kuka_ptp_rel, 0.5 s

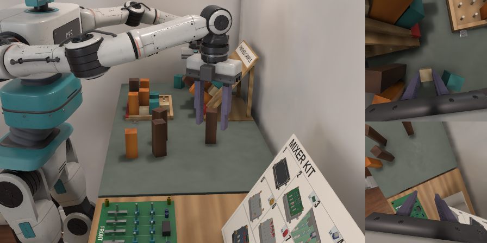R joints 100 24 -85 50 -89 103 -42, 606 -234 229, 0 0 -100, 93 -36 0, 58. L joints 91 60 -119 37 -59 76 -111, 473 619 27, 2 -12 -99, -99 -14 0, 37. Torso joints 394. Camera 663 -1207 675, -12 90 -42, 99 14 1

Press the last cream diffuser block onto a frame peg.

L: PTP_REL {A1 11.90, A2 11.01, A3 -2.88, A4 22.63, A5 -9.25, A6 -1.81, A7 24.85}
L: GRIP(27.1)
